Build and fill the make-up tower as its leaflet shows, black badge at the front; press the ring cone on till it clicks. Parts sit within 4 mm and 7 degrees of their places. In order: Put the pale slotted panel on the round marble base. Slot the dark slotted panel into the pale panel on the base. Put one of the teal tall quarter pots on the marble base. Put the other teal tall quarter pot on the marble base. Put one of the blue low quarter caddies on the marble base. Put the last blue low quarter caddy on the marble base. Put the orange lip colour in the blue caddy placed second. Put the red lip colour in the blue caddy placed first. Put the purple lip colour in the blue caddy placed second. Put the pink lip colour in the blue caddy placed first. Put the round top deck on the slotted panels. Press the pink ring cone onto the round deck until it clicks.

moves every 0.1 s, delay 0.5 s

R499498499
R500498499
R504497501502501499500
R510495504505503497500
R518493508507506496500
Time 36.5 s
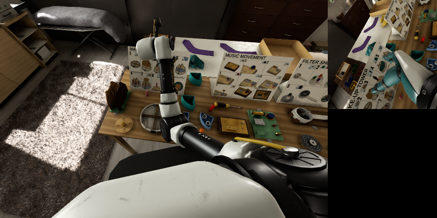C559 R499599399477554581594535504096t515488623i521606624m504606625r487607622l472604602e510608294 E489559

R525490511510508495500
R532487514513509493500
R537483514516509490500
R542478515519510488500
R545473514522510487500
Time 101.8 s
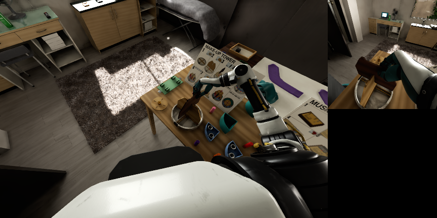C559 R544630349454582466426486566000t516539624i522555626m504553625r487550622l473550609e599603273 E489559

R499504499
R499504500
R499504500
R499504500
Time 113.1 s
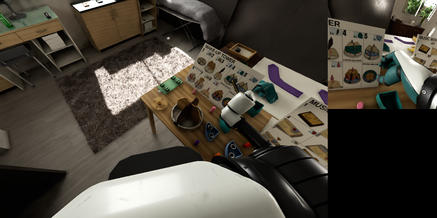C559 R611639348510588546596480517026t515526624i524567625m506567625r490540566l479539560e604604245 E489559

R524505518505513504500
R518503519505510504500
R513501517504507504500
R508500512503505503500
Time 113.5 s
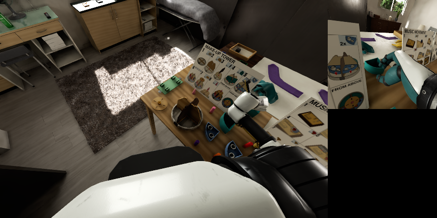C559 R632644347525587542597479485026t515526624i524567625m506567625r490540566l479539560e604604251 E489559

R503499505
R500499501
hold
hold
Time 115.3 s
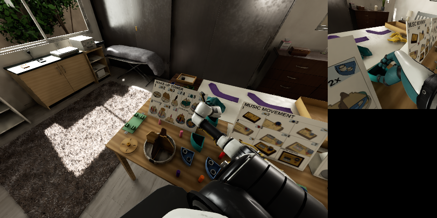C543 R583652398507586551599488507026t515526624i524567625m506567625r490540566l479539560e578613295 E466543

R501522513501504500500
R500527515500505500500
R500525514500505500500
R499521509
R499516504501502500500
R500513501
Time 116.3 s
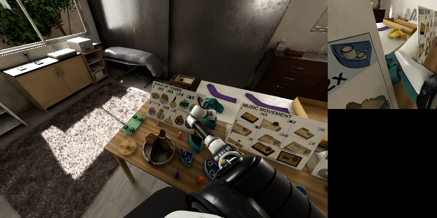C543 R583665405510586550599489500026t515526624i524567625m506567625r490540566l479539560e562619301 E466543

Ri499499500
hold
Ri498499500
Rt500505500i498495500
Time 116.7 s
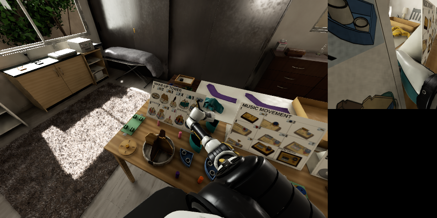C543 R583669407511585551599488499026t515526624i525568625m506568625r490540566l479539560e559620303 E466543

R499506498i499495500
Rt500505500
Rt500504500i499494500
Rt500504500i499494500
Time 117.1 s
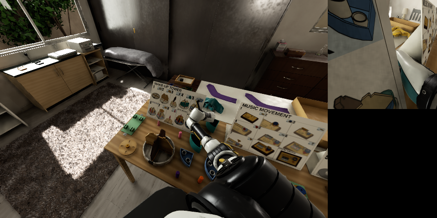C543 R583669407511585552599488499027t515526624i525568625m506568625r490540566l479539560e559620303 E466543

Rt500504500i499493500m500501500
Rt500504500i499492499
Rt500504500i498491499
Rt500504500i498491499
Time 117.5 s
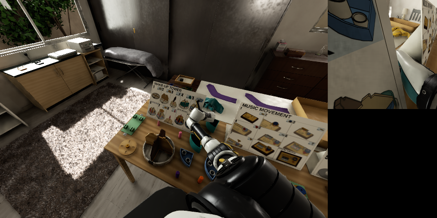C543 R583669407511585552599487499021t515531624i525567626m506567625r490540566l479539560e559620303 E466543

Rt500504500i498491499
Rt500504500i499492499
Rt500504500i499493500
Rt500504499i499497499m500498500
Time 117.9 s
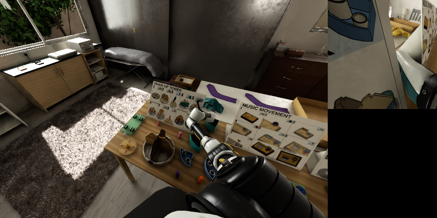C543 R583669407511585552599487499014t515536624i526564626m506566625r490540566l479539560e559620303 E466543

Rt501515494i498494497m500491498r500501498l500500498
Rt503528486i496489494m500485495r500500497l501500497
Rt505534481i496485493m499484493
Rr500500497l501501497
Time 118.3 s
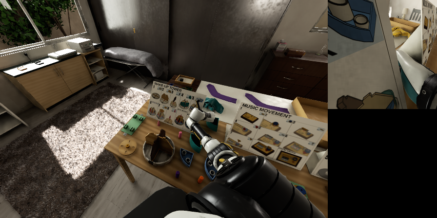C543 R583669407511585552599488499004t515540624i525553625m506567625r490540566l479539560e559620303 E466543

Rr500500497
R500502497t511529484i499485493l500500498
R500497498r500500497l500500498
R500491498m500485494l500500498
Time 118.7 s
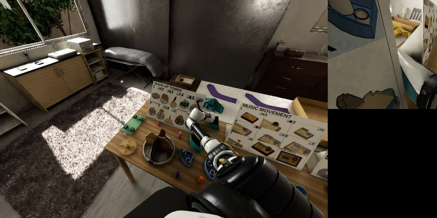C543 R583670407510585551599488499000t513546623i523550624m506560623r490540564l479539557e559620303 E466543

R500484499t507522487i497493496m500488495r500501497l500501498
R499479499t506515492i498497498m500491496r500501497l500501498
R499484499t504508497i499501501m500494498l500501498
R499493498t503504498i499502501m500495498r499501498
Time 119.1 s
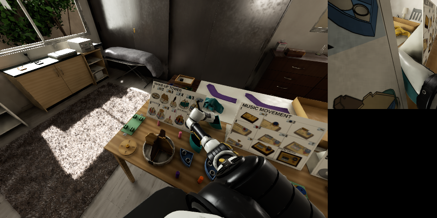C543 R583670407511585551599488499000t512554619i522543622m505560623r490540560l479540554e559620303 E466543

R499497499t503506498i499499500l500501499
Rt504509495i498496498m500492497r499502499
Rt505513493i498495497m500491496
Rt506516491i498493496m500489495
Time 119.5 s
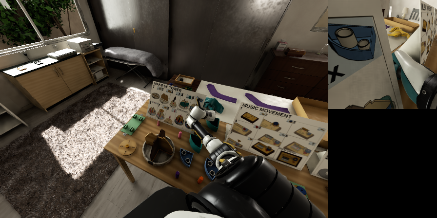C543 R583664406510585551599489499000t514555619i523543622m506561624r491541557l479541552e562619302 E466543

R502490500t506521487i497491495m500487493
R507477503t507522486m500486493
R512464506500499501500
R516454507t505519488i497494497
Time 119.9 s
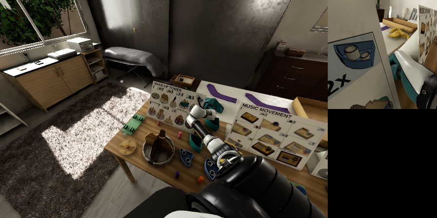C543 R583664406510586551599489499000t512554620i522544623m506561624r490542556l478542551e563619302 E466543

R516447510500498501500
R512453510499497501500t505519488
R504473506i499490495
hold
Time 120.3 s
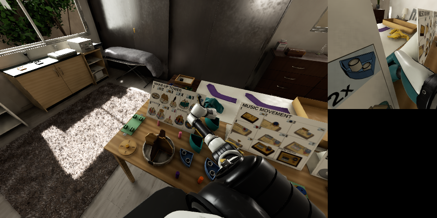C543 R585658407510585551599489499000t514556619i523542621m507561624r490543556l478542551e567616303 E466543

hold
Rt506515491i499493496m499488494r500501499l500501499
R498500496499499500500t505511495i500496497m498490496
R495504488497496499500t504499501i502504499m499496498r500499502l500499501
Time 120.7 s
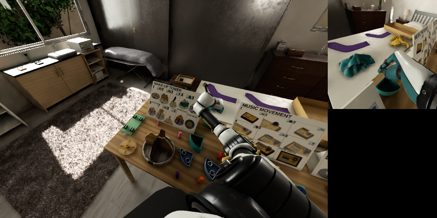C543 R591640411507586551600491502000t511556618i519544622m507561624r490543556l478542551e575607306 E466543

R492509480495493498500t502480507i504518502m500503501r500498504l502497505
R490513474494491498500t502475507i504523503m500508502r500496508l501497508
R489515471494491498500t501476506i504521503r500498508l501499505
R489515472493491498500t501479503i502513502m500505501l500500502
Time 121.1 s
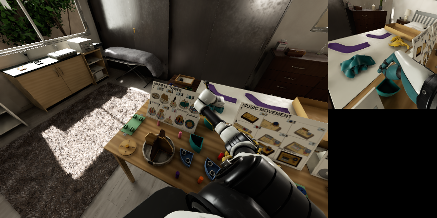C543 R590639411506586550600491503000t512556619i521543622m506561624r490543555l478543550e576607306 E466543

R490512476494492498500t500490500i500505501r500501503l500500502
R492510481495493498500i499502501m501500500
R494507486496495499500m500499499r500500501
R496503492497497500500m500499499l501500501
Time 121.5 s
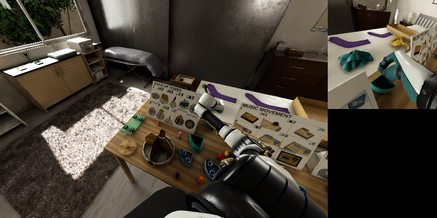C543 R587644403504589545598489514009t513540624i525560623m506566626r490540561l479539556e584606299 E466543

Rt501500499
Ri499499500
Ri499499501m501499500
Rt501500500
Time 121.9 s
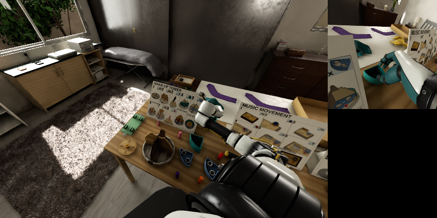C543 R583650393502593537596487526027t514526625i525568625m506569626r490540566l478539559e589604294 E466543

hold
hold
hold
hold
hold
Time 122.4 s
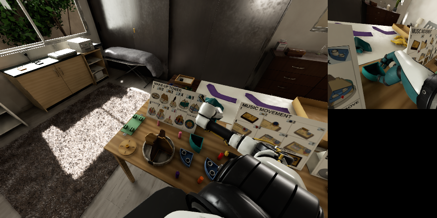C543 R583651392502593536596488527026t515526624i524567626m507567625r490540566l479539559e590603294 E466543

hold
R499499500
hold
R498498500
hold
R499499500
R500508502
R500520506
R500528508501500499500
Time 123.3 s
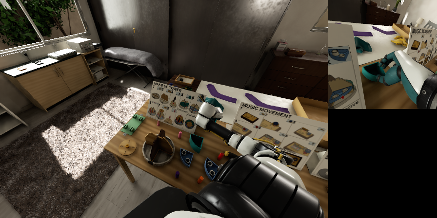C543 R583651393502593536596488527026t515526624i524567626m507567625r490540566l479539559e590603294 E466543

R499528508
R499523506
R499517503
R500514501
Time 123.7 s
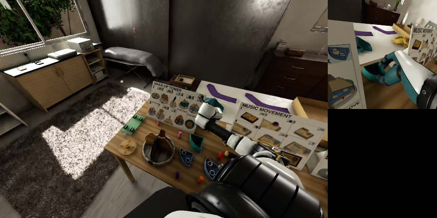C543 R583655394501593536596488527026t515526624i524567626m507567625r490540566l479539559e586608293 E466543

R500513500
R500510500
R499508499
R499504499
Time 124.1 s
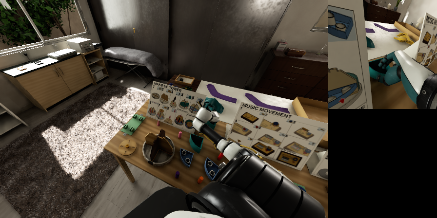C543 R583665397502593537595487527026t515526624i524567626m507567625r490540566l479539559e577616293 E466543

hold
hold
Rt500502500i500496500m500497500
Rt500505500i500494500m500495500
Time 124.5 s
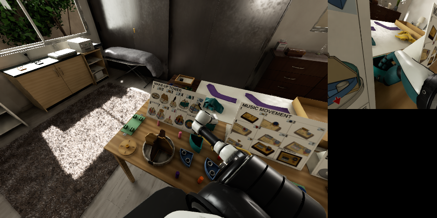C543 R583671397502593537595487527026t515526624i524567626m507567625r490540566l479539559e574618293 E466543

Rt500505500i500493500m500494500
Rt500505500i500493500m500494500
Rt500505500i500493500m500494500
Rt500504500i500493500m500494500
Rt500505500i500493500m500494500
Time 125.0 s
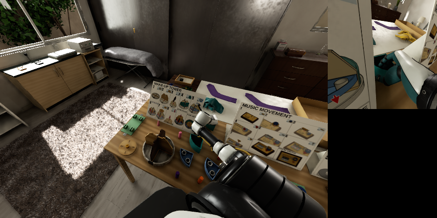C543 R583671397502593537595487527021t515528624i524564626m507565626r490540566l479539559e573618293 E466543

Rt500505500i500494499m500494500
Rt500505500m500495500
Rt500503499i499495499m499498499
Rt501517493i497490496m499493495r500500498l500500499
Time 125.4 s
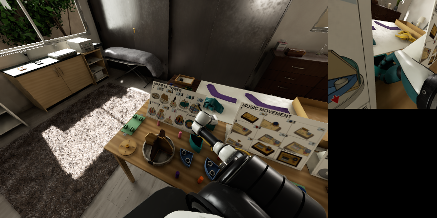C543 R583671397502593537595487527008t515534624i524556626m507557626r490540566l479539559e573618293 E466543

R499494499t503529486i495484493m498487492r500500497l500500497
R499488499t505535481i494481491m498484490
R499481500r500500497
R500479500m501483490r500500497l501501498
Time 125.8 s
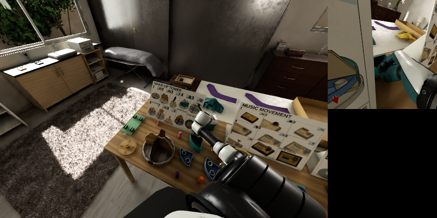C543 R583671397502593537595487527001t515536625i525552626m507553626r490540566l479539559e573618293 E466543

R499484499t505533483i494481491l501501498
R499491499r500500497l501501498
Rl500500498
Rr500501497l500500498
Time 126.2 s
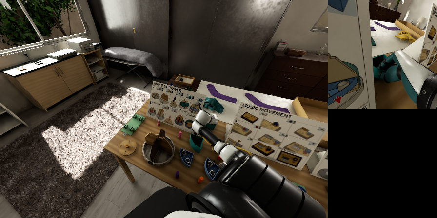C543 R583667397502593537595487527000t515539624i524551626m506552625r490540563l479539556e576617293 E466543

hold
R502489504499498500500r500501498l500501498
R507476512498497501500
R512462520498496501500
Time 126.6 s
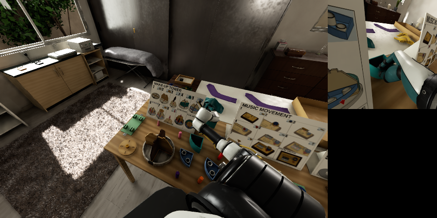C543 R583664397502593537595487527000t515539624i524551626m506552625r490540559l479540553e578615293 E466543

R515454524497495502500r500501499l500501499
R516448528496493502500
R517445529496493502500
R517443529496493502500r499501499
R516442529496493502500
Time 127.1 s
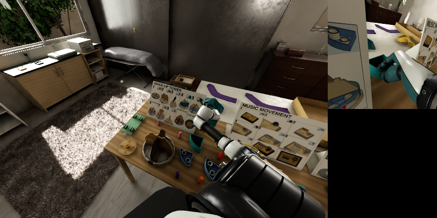C543 R585658400500594535595489530000t515539624i524551626m505552625r490541557l478541551e581609298 E466543

R509443527497491502500
R499443525498489502500
R484445518498487501500
R467451510499485500500
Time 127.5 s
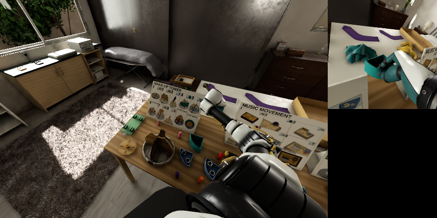C543 R592637412494595530592493539000t515539624i524551626m505552625r490542556l478542551e585595308 E466543

R454458503501484500500
R446467497502484500500
R442473492503483500500
R440478489503482500500
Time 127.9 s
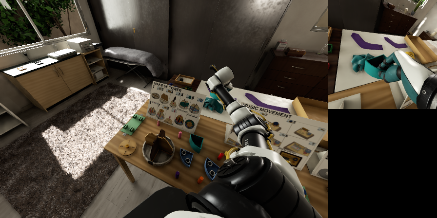C543 R594614423487596524586499552000t515539624i524551626m505552625r490542556l478542551e577588320 E466543

R440482487502482500500
R438483487502482500500
R438485486502481500500
R439488484502480500500
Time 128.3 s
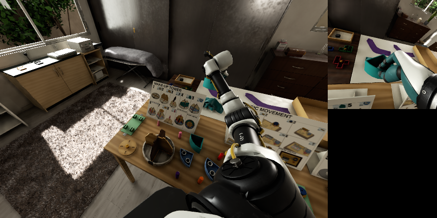C543 R575599424482596521571498570000t515539624i524551626m505552625r490542556l478542551e572588323 E466543

R439490482501479501500
R439492481501479501500i494480490r500501500
R439493480502478501500
R441496479502477501500
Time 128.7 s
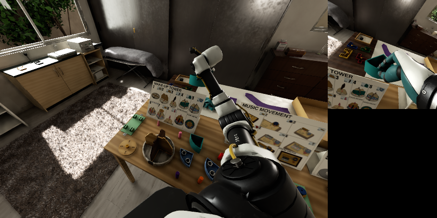C543 R549591420477595519551495586000t515539624i524551626m505552625r490542556l478542551e565593324 E466543

R449501476501475501500
R460508473501472501500
R477517472501471502500
R494524471500471503500
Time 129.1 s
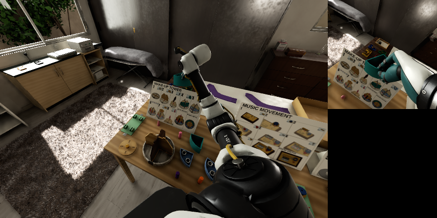C543 R524588413472595514523493597000t515539624i524551626m505552625r490543556l478542551e553598325 E466543

R509530470499471503500
R519535469499470503500
R524537469499471503500
R526536470499472503500
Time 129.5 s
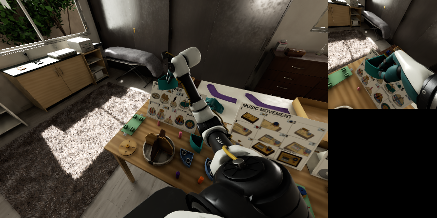C543 R504592401467594503481491598000t514539624i523551626m505552625r490543556l478542551e554602323 E466543

R527536471498473503500
R526536472498473503500
R527537472499473503500
R528539471499472503500
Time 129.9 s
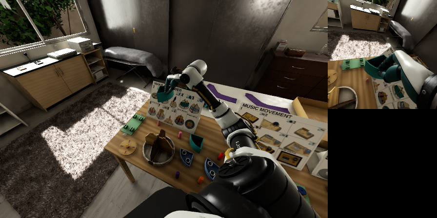C543 R507605390466594489447490584000t514539624i523551626m505552625r490543556l478542551e584590313 E466543

R526539471499471503500
R520541470499471503500
R509542472499472502500
R494542475500473501500
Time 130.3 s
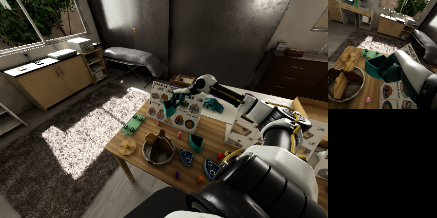C543 R518621378470592475419489557000t514539624i523551626m505552625r490543556l478542551e595574309 E466543

R482538479500477501500
R475533484500482501500
R475526488500486501500
R478520491501489501500
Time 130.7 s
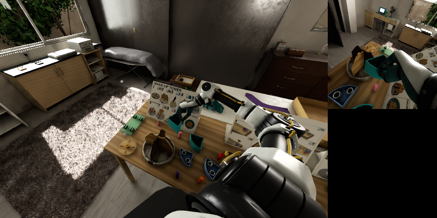C543 R528638365478591464403485520000t514539624i523551626m505552625r490543556l478542551e590589307 E466543

R485513493501492500500
hold
hold
hold
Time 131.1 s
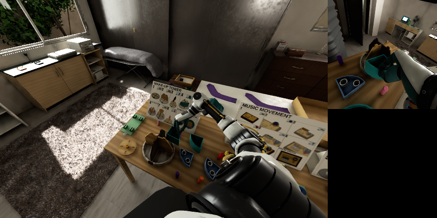C543 R521654357487590459402482490000t514539624i523551626m505552625r490543556l478542551e573608308 E466543

Rt505532483
hold
hold
hold
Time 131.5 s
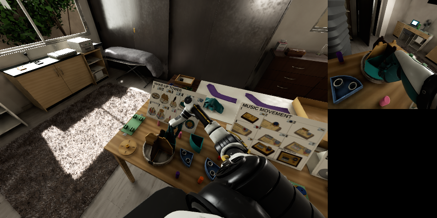C543 R516659356491591459404482481000t514539624i523551626m505552625r490543556l478542551e567612308 E466543

hold
R500499499
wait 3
R497503498500501501500
R495507497500501502500
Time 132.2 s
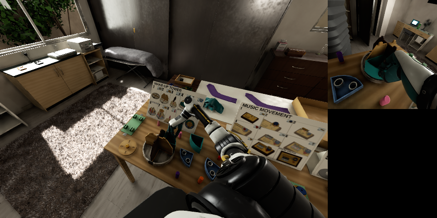C543 R516659356491591459403482481000t514539624i523551626m505552625r490543556l478542551e567612308 E466543

R495508496500501502500
R495506497500501502500
R497503498500501501500
hold
hold
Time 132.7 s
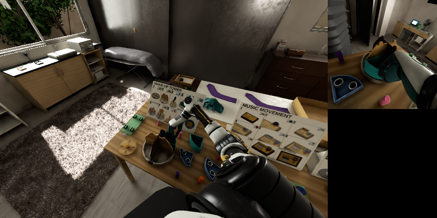C543 R515661355489590459404481482000t514539624i523551626m505552625r490543556l478542551e566613307 E466543

hold
hold
hold
hold
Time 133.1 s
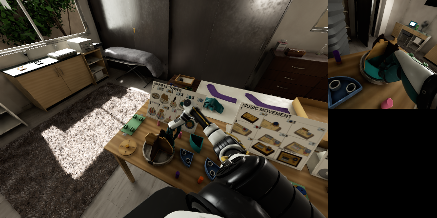C543 R514663355488590459404479483000t514539624i523551626m505552625r490543556l478542551e566613307 E466543

hold
R499500499
R499501499500500499500
R499501499
R499501499
R499502499t504532484m499483489
R498502499
R498502499
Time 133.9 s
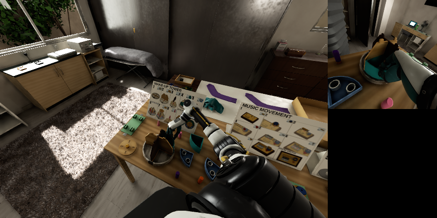C543 R514663355488590459404479483000t514539624i523551626m505552625r490543556l478542551e565614307 E466543

R499502498
R500501498
R500501499
R500501499
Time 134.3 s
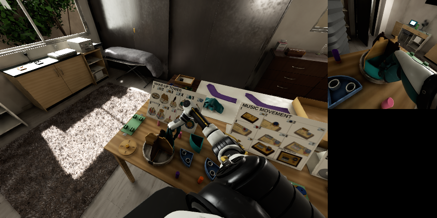C543 R514665355488590459403480483000t514539624i523551626m506552625r490543556l478542551e564614307 E466543

R499501499
R500501499
R500498499
hold
